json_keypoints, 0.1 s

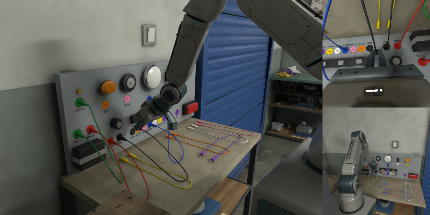R 663 106 132, 70 10 -70, -14 99 0, 11. Base. Camera 8 620 453, 69 -67 -29, -69 -72 0
{"arm": {"points": [578.5, 94.3, 216.8, 664.9, 90.7, 132.3, 660.7, 121.3, 132.2]}, "base": [0.0, 0.0, 0.000]}

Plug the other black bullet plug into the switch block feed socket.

{"arm": {"points": [590.1, 77.1, 193.0, 675.7, 79.1, 108.4, 672.9, 98.9, 108.4]}}
